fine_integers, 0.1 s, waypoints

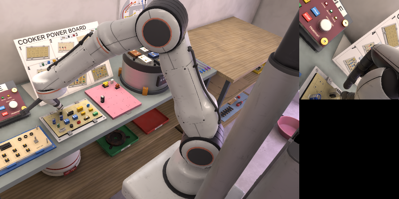R 635 161 64, 6 -38 -92, 100 -3 8, 0, tips 21 53 176, 24 81 178, 9 64 89, -14 61 80, -31 59 72. Base. Camera -111 488 780, 49 -60 -64, -69 -71 15
63475,16077,6408,20249,19272,-3191,0,2114,5283,17586,2377,8068,17760,944,6418,8885,-1417,6064,7957,-3135,5921,7186,0,0,0

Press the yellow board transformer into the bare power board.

63482,15990,10002,20384,19267,-3271,232,2102,4953,17632,2277,8354,17762,944,6218,9585,-1417,5864,8557,-3135,5721,7586,14,5,9
